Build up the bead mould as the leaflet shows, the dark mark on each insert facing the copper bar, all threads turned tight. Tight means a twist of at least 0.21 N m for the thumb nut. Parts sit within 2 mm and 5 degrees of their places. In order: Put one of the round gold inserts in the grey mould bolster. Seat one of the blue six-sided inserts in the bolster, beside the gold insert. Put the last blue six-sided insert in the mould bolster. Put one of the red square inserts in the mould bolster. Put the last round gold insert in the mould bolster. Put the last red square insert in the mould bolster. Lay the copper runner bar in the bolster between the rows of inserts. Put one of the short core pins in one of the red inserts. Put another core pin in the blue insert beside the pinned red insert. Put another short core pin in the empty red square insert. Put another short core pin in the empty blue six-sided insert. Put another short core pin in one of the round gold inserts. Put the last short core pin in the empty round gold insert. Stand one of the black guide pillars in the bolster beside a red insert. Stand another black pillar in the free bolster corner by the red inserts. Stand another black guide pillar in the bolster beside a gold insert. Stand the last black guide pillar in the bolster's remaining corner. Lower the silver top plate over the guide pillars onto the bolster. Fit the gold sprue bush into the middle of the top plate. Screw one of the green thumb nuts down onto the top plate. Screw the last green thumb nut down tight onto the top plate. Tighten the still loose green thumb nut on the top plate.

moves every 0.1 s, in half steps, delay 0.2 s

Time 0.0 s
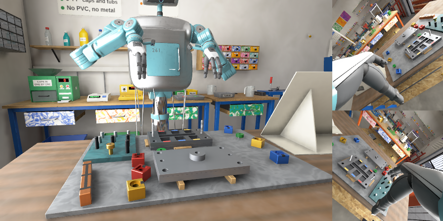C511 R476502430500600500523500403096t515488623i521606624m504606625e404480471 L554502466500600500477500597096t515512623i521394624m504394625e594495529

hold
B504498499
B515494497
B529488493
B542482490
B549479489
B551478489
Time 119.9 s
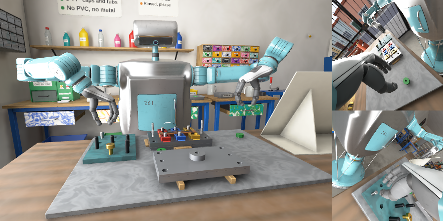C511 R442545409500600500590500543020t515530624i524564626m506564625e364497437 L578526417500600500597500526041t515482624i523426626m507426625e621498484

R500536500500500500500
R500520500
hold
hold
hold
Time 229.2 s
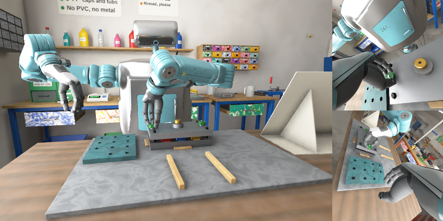C511 R425526390500600500586500450034t515522624i523571625m506571625e357496451 L489543402500600500547500412020t517470624i524436625m505436625e552501422

L497500497500514500500e482488499
L497500497499514499500
L499498499499512499500
Lt495469487
L497500497501504499500
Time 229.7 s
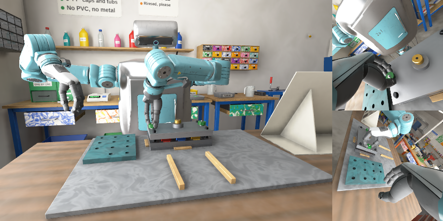C511 R425526390500600500586500450034t515522624i523571625m506571625e357496451 L489543402500600500536500407020t518470624i524436625m505436625e549499422

hold
L499500499500502500500
hold
hold
L500500500500500500500
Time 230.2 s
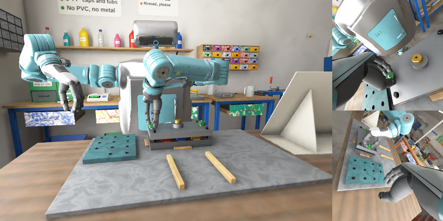C511 R425526390500600500586500450034t515522624i523571625m506571625e357496451 L489543402500600500535500406020t517470624i524436625m505435625e548499422

hold
L499500499t494470487m501515493
hold
L500500500500500500500
hold
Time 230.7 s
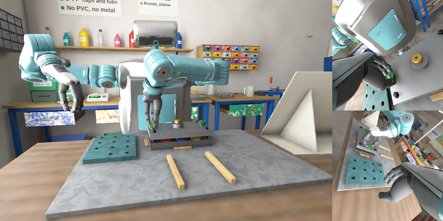C511 R425526390500600500586500450034t515522624i523571625m506571625e357496451 L489543402500600500536500407020t517470624i524436625m507435625e548499422

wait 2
L499500499t496478492i498512496m499511495
Lt498494498i499504499m500503499
L497500497t500501500i500499500m500499500
Lt500501500i500499500
L499500499499504499500t499502500i500499500m500498500
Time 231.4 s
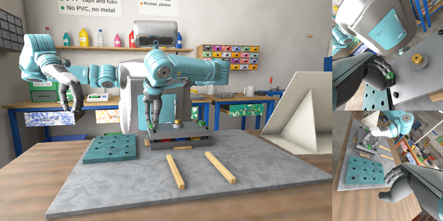C511 R425526390500600500586500450034t515522624i523571625m506571625e357496451 L489543402500600500537501407022t517472624i524435626m507434625e548500422

L500496500t499502500i500498500m500498500
L500482500500500500500t499507500i500495500m500494500e497482500
L503466500500496500500t499507500i499493499m500493500e504474501
L511458503500484500500t499505500i499495500m500496500e525474503
L523460506500472500500m500499500e551480506
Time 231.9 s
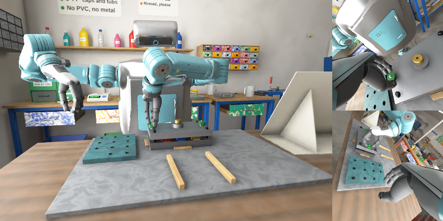C511 R425526390500600500586500450034t515522624i523571625m506571625e357496451 L489539402500600500536500407034t516477624i524429626m507428625e548496422

L535474507500454500500m500501500e583490513
L547490510501440501500i500501500e605494520
L552498510501434501500
L552500510501432501500
L552500510500432500500
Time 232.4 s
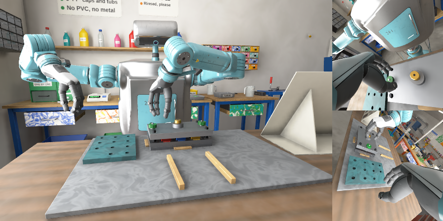C511 R425526390500600500586500450034t515522624i523571625m506571625e357496451 L499534404500600500572500431038t516480624i524427626m507427625e570493426

L554500511500432500500e598488555
L554500511501430501500e589482561
L554500511501430501500e579478565
L552500510503432500500
L551500511500432500500
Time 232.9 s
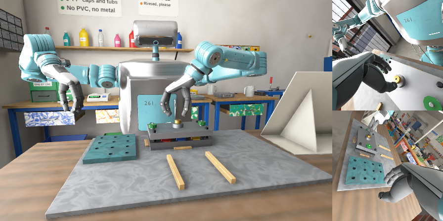C511 R425526390500600500586500450034t515522624i523571625m506571625e357496451 L513534406500600500599500487038t516480624i524427626m507427625e595490440

L551500511500430500500
L554500511501430501500
L552500510501432501500e538480566
L550500510501434499500e531478559
L542506508501444499500e521490544
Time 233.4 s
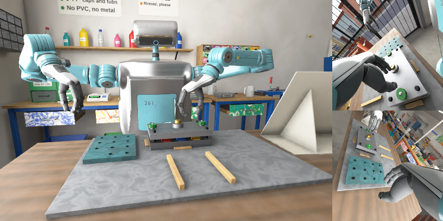C511 R425526390500600500586500450034t515522624i523571625m506571625e357496451 L527534409500600500588501547038t516480624i524427626m507427625e609485458

L531516506500456500500e516500530
L520532503500474500500e510506516
L508542503500488500500
L503534500
L500520500
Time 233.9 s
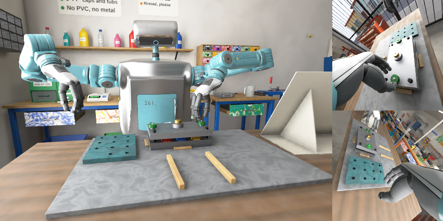C511 R425526390500600500586500450034t515522624i523571625m506571625e357496451 L534540410500600499568500574038t516480624i524427626m507427625e613485465

L500508500
hold
hold
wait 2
L500500500500502500500t499496500i500506500m500505500
L499502501
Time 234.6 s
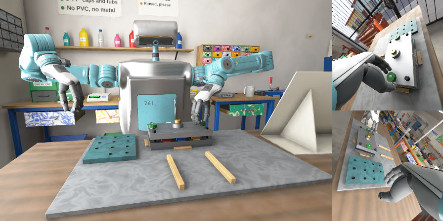C511 R425526390500600500586500450034t515522624i523571625m506571625e357496451 L534542410500600500567500574038t516480624i524427626m507427625e613487465

Lt500496500i500506500m500505500
Lt500496500i500506500m500505500
L500500500501498499500t500496500i500506500m500505500
L500500500501504499500t500496500i500506500m500505500
L500500500500532500500t500499500i500502499m500501499
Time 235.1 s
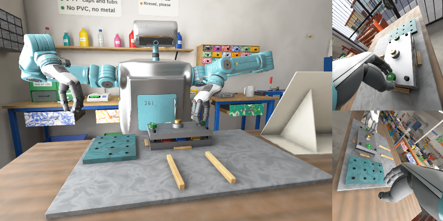C511 R425526390500600500586500450034t515522624i523571625m506571625e357496451 L534543410500600500568500574025t515475624i524436626m507434626e613487464

L503500500501564501500t501488497i499507497m499506497
L503500500500584500500t502475492i498513495m499511495e497536480
L500500500500594500500t503468487i497519493m499515493
L500500500500600500500t502472489i497518493m499513494
L500500500499604501500t501479493i498515495m500510496
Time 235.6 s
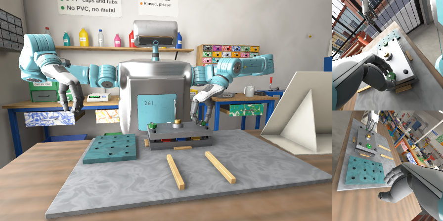C511 R425526390500600500586500450034t515522624i523571625m506571625e357496451 L534543410501600501596499527020t516472624i524436626m506437625e612493460

L500500500499600501500
L499500499500588500500e452506438
L500500500500580500500
L500500500499576499500
L500500500499574499500t500479493e450498453
